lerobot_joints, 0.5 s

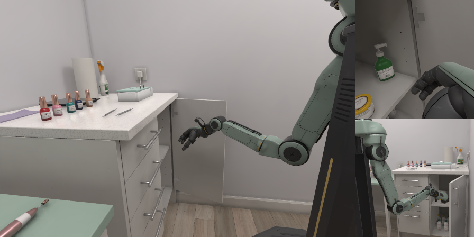R joints -57 9 95 0 -51 57, 397 565 109, -18 65 -74, 97 26 0, 88, tips 19 2 149, 31 110 150, 9 110 150, -14 48 80. Torso joints 420. Camera -554 433 527, 95 16 -26, 16 -99 -3
{"j1.pos": -56.7, "j2.pos": 9.2, "j3.pos": 95.5, "j4.pos": 0.2, "j5.pos": -50.6, "j6.pos": 56.6, "grip.pos": 77, "thumb_x.pos": 19.1, "thumb_y.pos": 2.3, "thumb_z.pos": 148.6, "index_x.pos": 31.1, "index_y.pos": 109.8, "index_z.pos": 150.2, "middle_x.pos": 8.6, "middle_y.pos": 109.7, "middle_z.pos": 150.2, "ring_x.pos": -13.7, "ring_y.pos": 48.5, "ring_z.pos": 79.7, "t1.pos": 420.1}

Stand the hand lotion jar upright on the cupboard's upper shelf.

{"done": true}
